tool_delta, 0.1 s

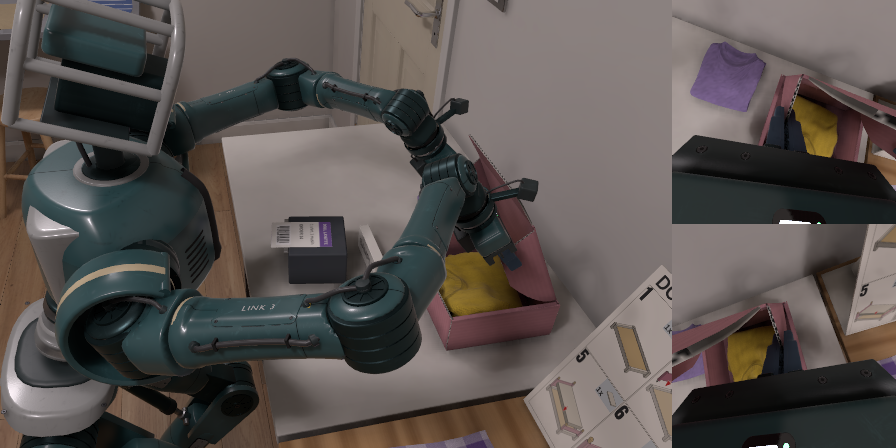R 300 649 756, 60 79 11, 14 3 -99, 3. L 250 648 954, 59 80 15, 32 -5 -95, 3. Base. Camera 830, 2 61 79, 100 -3 0

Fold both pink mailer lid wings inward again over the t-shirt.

R495501501500504500501 L495499501499504500501 B500500500
